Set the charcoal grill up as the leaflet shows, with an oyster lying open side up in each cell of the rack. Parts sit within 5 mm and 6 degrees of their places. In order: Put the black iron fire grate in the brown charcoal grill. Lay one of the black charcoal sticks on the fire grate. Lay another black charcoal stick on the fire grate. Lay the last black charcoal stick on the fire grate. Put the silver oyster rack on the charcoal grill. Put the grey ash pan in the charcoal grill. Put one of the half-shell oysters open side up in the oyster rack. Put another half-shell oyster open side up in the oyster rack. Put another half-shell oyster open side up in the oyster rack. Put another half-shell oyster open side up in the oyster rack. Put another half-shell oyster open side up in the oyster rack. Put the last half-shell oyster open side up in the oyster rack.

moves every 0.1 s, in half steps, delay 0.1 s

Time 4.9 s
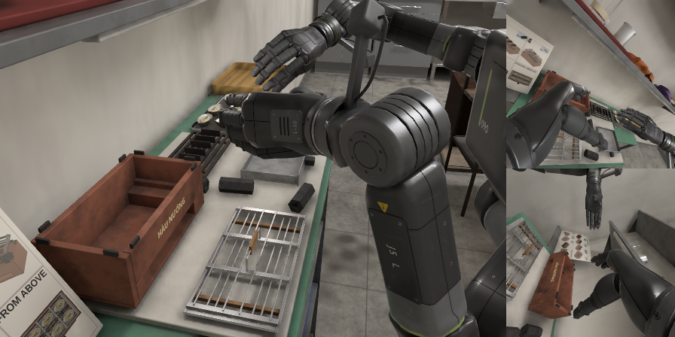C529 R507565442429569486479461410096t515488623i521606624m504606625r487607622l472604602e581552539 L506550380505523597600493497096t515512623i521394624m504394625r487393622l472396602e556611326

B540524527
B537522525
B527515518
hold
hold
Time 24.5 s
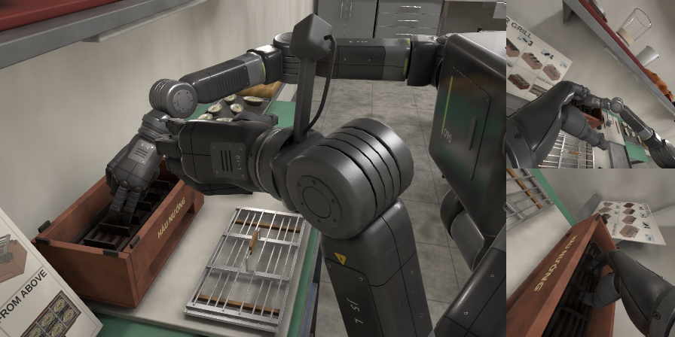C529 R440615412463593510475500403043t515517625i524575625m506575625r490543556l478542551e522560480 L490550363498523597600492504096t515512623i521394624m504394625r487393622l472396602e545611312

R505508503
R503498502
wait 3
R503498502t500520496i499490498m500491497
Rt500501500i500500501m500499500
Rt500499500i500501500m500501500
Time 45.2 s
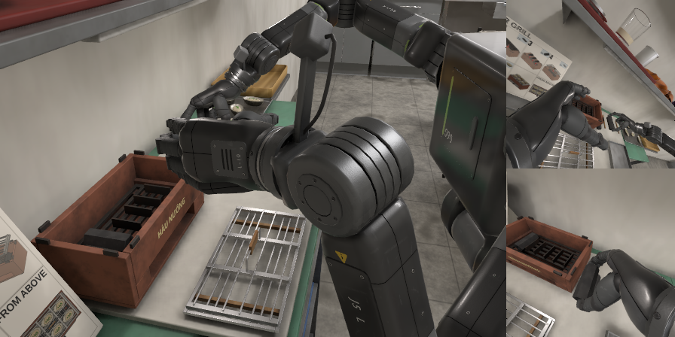C529 R469598457492588454402500517075t515503625i524593626m507593625r490543556l478542551e555537526 L490550363498523597600492504096t515512623i521394624m504394625r487393622l472396602e545611312

R427494417499506502500
R437516405e423498412
R446530396502506501500
R451534397
R452536395501506503500
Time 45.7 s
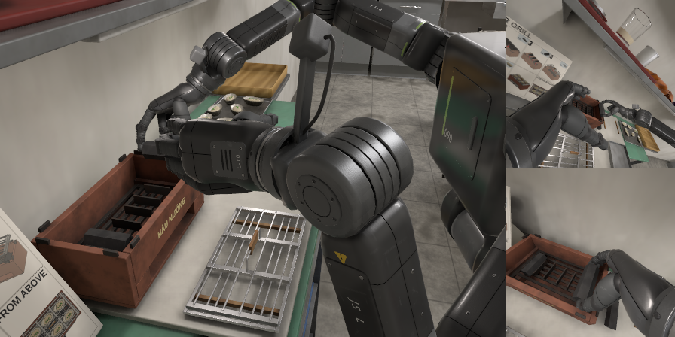C529 R451596437491588454402501521075t515503625i524593626m507593625r490543556l478542551e537535506 L490551363498523597600492504096t515512623i521394624m504394625r487393622l472396602e545611312

R453538401499506502500e444530400
R462542418e456530412
R473548441
R486546470
R498548492
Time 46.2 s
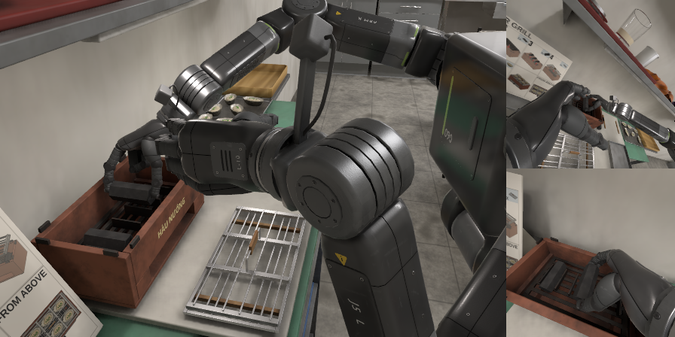C529 R441606415489588454403500524075t515503625i524593626m507593625r490543556l478542551e525542485 L490550363498523597600492504096t515512623i521394624m504394625r487393622l472396602e546611312

R501540503
R502532504t501515500i499493501m500492500
R502518501t500505500i500498500m500497500
Rt500499500i500501500m500501500
Rt500499500i500501500m500501500
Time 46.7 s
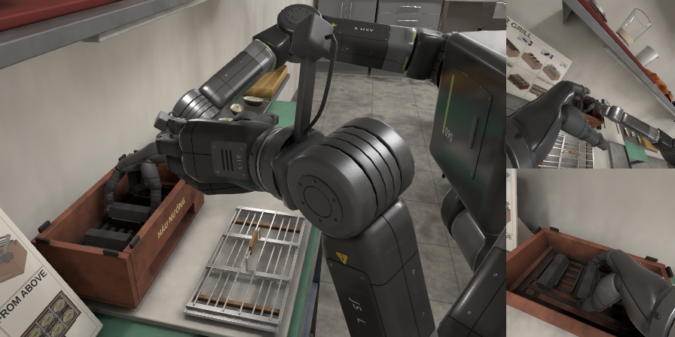C529 R440616413489588454403500524076t515503624i524593626m507593625r490543556l478542551e523548482 L490550363498523597600492504096t515512623i521394624m504394625r487393622l472396602e546611312

R503498502t500499500i500502500m500502500
Rt500498500i500502500m500502500
Rt500493500i500506500m500505500r500499501l500499501
Ri500505500r500499502l500500503
Ri500502500r500498506l500499504
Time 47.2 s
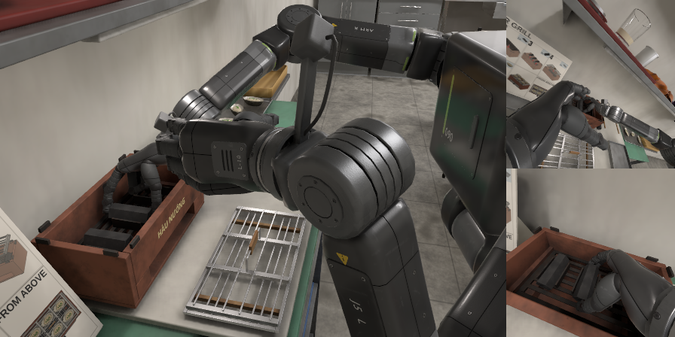C529 R440616413489588454403500524084t514498624i524598626m507597625r490543556l478542551e523548482 L490550363498523597600492504096t515512623i521394624m504394625r487393622l472396602e546611312

Rt501499500r500499504l501497504
Rl501498505
Rr500500502
hold
Rr500500502l500500502
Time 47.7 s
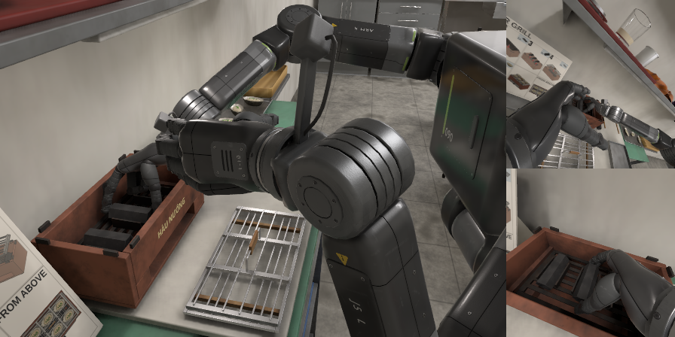C529 R440616413489588454403500524091t515494624i524599626m507599625r490541561l479539558e523548482 L490550363498523597600492504096t515512623i521394624m504394625r487393622l472396602e546611312

Rr500500502
Rr500500502
Rr500500502
Rr500500502
R502496504
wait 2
R503498502
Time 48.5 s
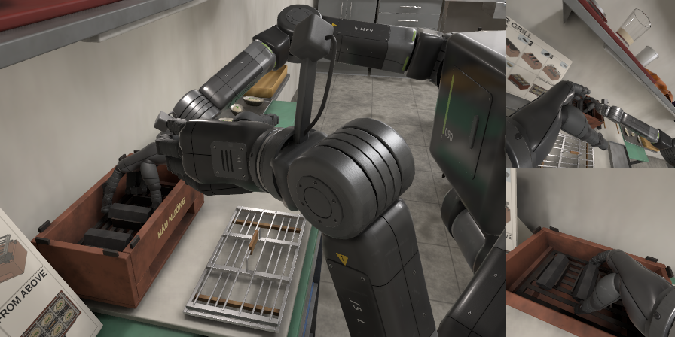C529 R440616414489588454403500524091t515494624i524599626m507599625r490541566l478539560e523548483 L490550363498523597600492504096t515512623i521394624m504394625r487393622l472396602e546611312

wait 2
R508480514503502499500
R513462529506502499500e510466518
R520440548510500499500e521446531
R528434562514498497500
R532432574517500496500i500501500
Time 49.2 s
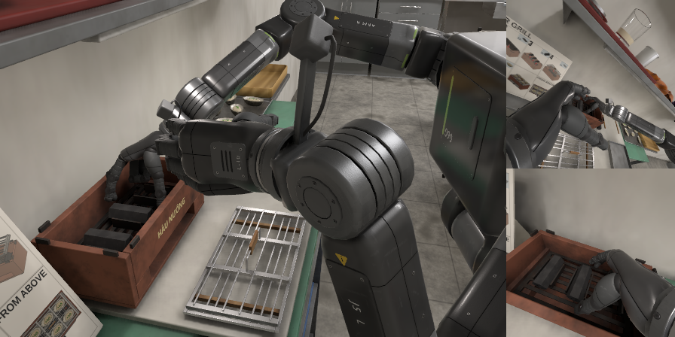C529 R442610418489590458403500525091t515494624i524599626m507600625r490541566l478539560e525543486 L490551363498523597600492504096t515512623i521394624m504394625r487393622l472396602e546611312

R537440581519500493500
R540454588520500494500
R539466592522498495500e541462551
R541480598523498493500e541468549
R541490598523500493500e538476545
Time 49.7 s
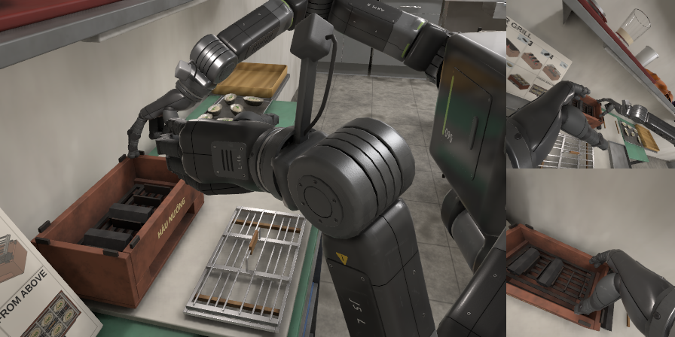C529 R450597439492596473403499525091t515494624i524601626m507600625r490541566l478539560e534531499 L490550363498523597600492504096t515512623i521394624m504394625r487393622l472396602e545611312

R542506596523500493500e536500553
R540520591520500494500e530520554
R528552569515500495500e515534540
R517580541509500496500e498546522
R509598515e485564512
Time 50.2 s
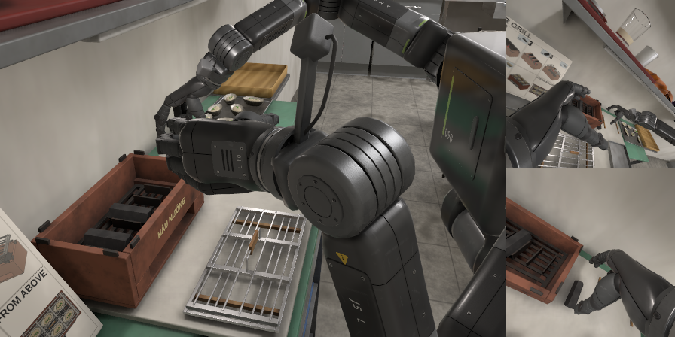C529 R459601462497599489403500524091t515494624i524601626m507600625r490541566l478539560e543532512 L490550363498523597600492504096t515512623i521394624m504394625r487393622l472396602e545611312

R503590502e482558503
R501572498
R501548498
R503526499
hold
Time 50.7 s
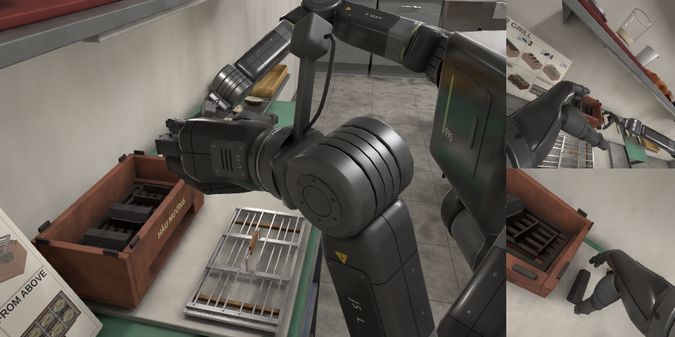C529 R460621464498600491403500524091t515494624i524601626m507600625r490541566l478539560e539543513 L490550363498523597600492504096t515512623i521394624m504394625r487393622l472396602e546611312

hold
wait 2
R502514501
R502530501
R503538502
R502530501
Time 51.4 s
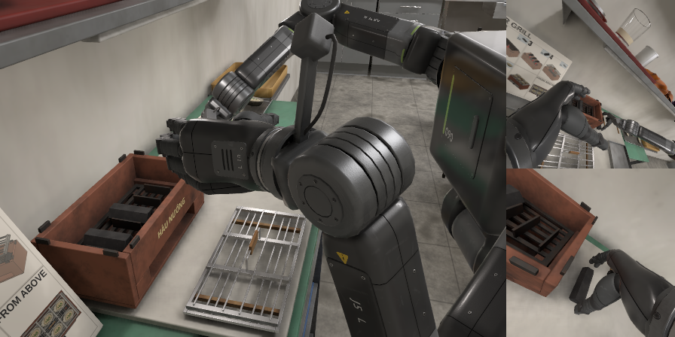C529 R460625464498600491403500524091t515494624i524601626m507600625r490541566l478539560e538546512 L490550363498523597600492504096t515512623i521394624m504394625r487393622l472396602e546611312

R503518499
R503506499
hold
Rt500503500i500499500m500498500
Rt500505500i500496500m500495500
Rt500505500
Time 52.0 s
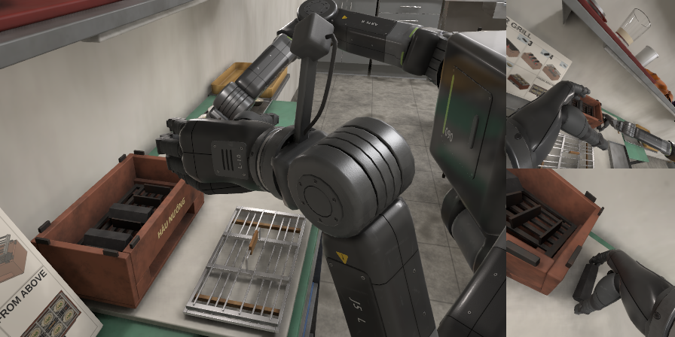C529 R460630464498600491403500524090t515494624i524600626m507599625r490541566l478539560e538548512 L490550363498523597600492504096t515512623i521394624m504394625r487393622l472396602e546611312

Rt500505500i500497500m500495500
Rt500505500i500497500m500495500
Rt500505500m500495500
Rt499500500i500497500m499500500
Ri500497499
hold
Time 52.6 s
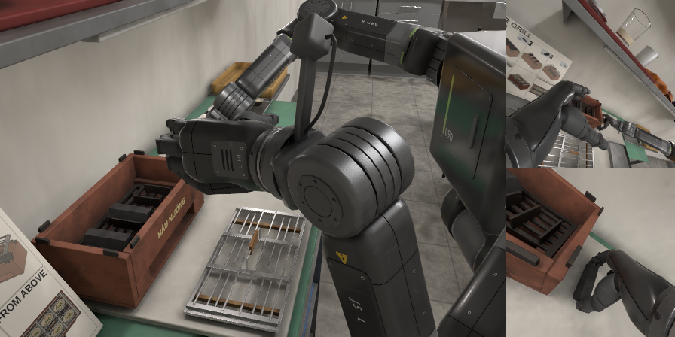C529 R460630464498600491403500524078t515501624i524594626m507593625r490541566l478539560e538548512 L490550363498523597600492504096t515512623i521394624m504394625r487393622l472396602e546611312

Rt500507501i500501500m500497500
Rt501516501i500498501m500494500r500500498l501500498
Rt502523499i499493501m500490499r500500497
R502494501t501521499i499490501m500489499l501500497
R502484501m500488499r500500497
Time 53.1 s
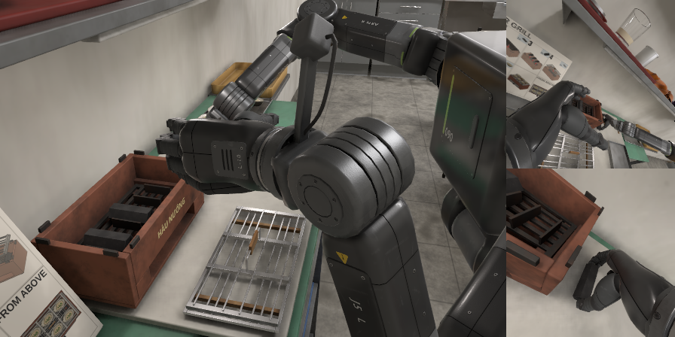C529 R460630464498600491403500524075t515503625i524594626m506594625r490541564l479539558e538548512 L490550363498523597600492504096t515512623i521394624m504394625r487393622l472396602e546611312

R502468501i499489501r500500497l501500497e503478499
R503450499
R501438498r500500497l500500498
R503442499i500490501l500500498
R502454501
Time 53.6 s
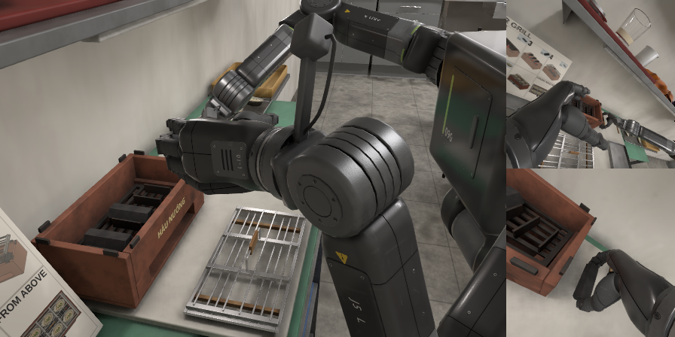C529 R460622464498600491403500524075t515503624i523593626m506593625r490540560l479539555e539544513 L490550363498523597600492504096t515512623i521394624m504394625r487393622l472396602e546611312

R502474501r500501498l500501498
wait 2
Rr499501498l500501499
hold
R503498499
hold
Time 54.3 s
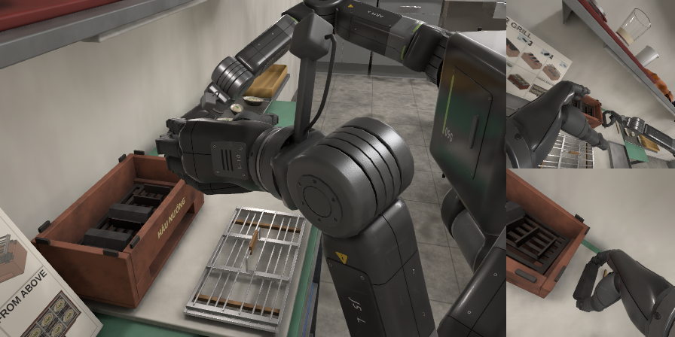C529 R460616464498600491403500524075t515503624i524593626m506593625r490542556l478541551e540541513 L490550363498523597600492504096t515512623i521394624m504394625r487393622l472396602e546611312

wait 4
R501498498
hold
hold
hold
R501474498
R500448493e505474496
R496414488e508456491
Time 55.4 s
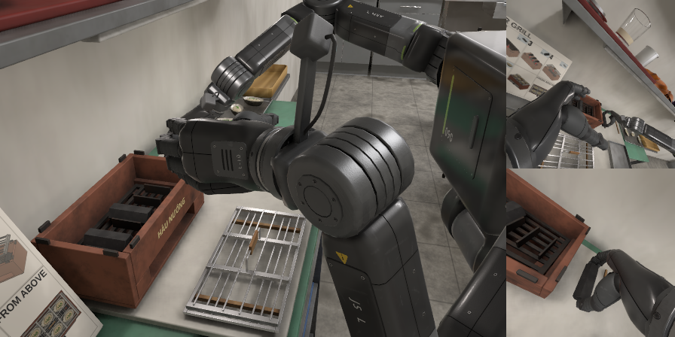C529 R460615463498600491403500524075t515503624i524593626m506593625r490542556l478541551e540541513 L490550363498523597600492504096t515512623i521394624m504394625r487393622l472396602e546611312

R494400480
R483402463
R474424444
R463470423
R457512410e445504414
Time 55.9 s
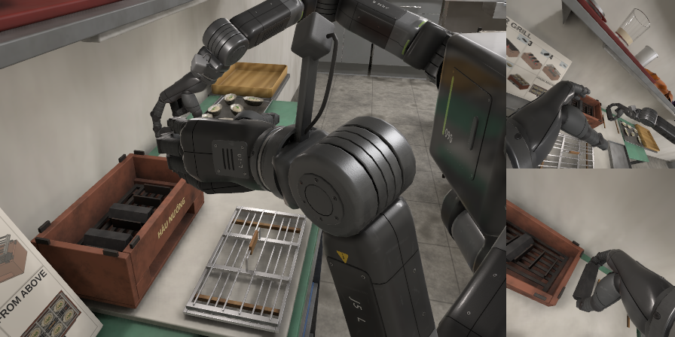C529 R457594456498600491403500524075t515503624i524593626m506593625r490542556l478541551e539532508 L490550363498523597600492504096t515512623i521394624m504394625r487393622l472396602e545611312

R458544408
R461554415501502503500
R472562435
R480562457
R490552482
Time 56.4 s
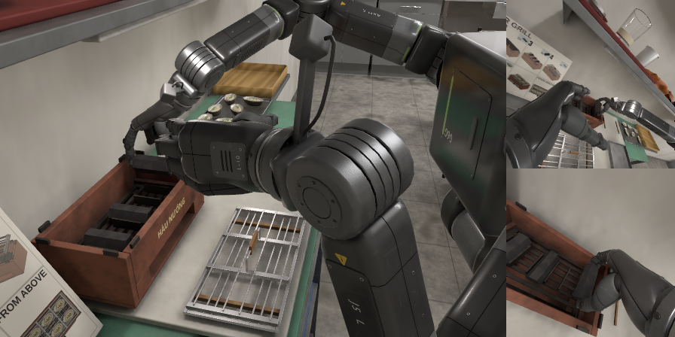C529 R447604435498600492403500525075t515503624i524593626m506593625r490542556l478541551e527537488 L490551363498523597600492504096t515512623i521394624m504394625r487393622l472396602e546611312

R498544496
R503534502e493514496
R503530502t500515500i499493501m500491500r500501500e495510492
R503518502t500505500i500498500m500497500
Rt500499500i500501500m500501500r500499500
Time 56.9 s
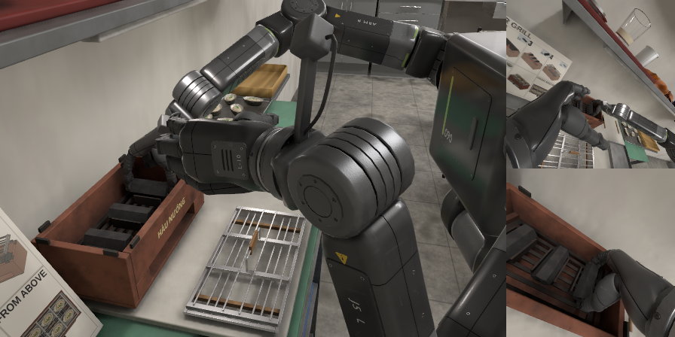C529 R445615433498600492403500525075t515503624i524593626m506593625r490542556l478541551e525543484 L490550363498523597600492504096t515512623i521394624m504394625r487393622l472396602e545611312

Rt500499500i500501500m500501500r500499500
Rt500499500i500502500m500502500
Rt500498500i500502500m500502500
Rt500493500i500506500m500505500r500500501l500499501
Rt500493500i500505500r500499502l500499504
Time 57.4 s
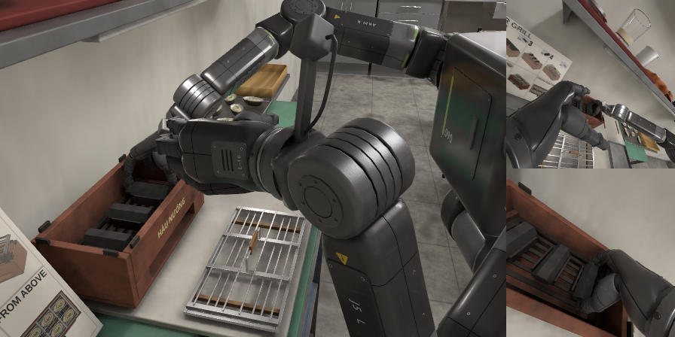C529 R445616433497600492403500525080t515500624i524596626m506595625r490541556l478541551e525543484 L490550363498523597600492504096t515512623i521394624m504394625r487393622l472396602e545611312

Ri500502500r500499506l500499503
Rr500499504l501499506
Rr500500503
Rr500500502l501499504
Rr500500502l500500502
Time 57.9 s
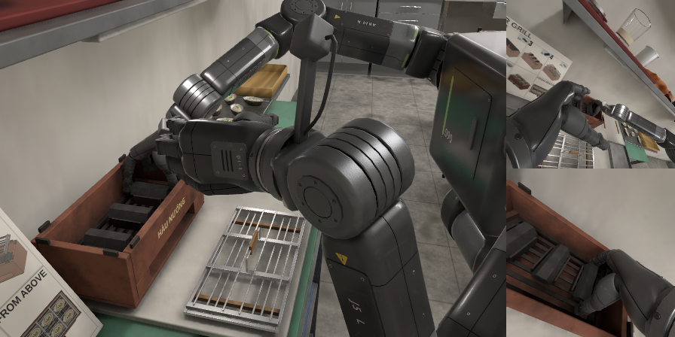C529 R445616433497600492403500525091t515493624i524600626m506600625r490540562l479539558e525543484 L490550363498523597600492504096t515512623i521394624m504394625r487393622l472396602e545611312

Rr500500502
Rr500500502
Rr500500502
Rr500500502
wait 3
R503478492
R503456480497500501500
R502430466494500501500
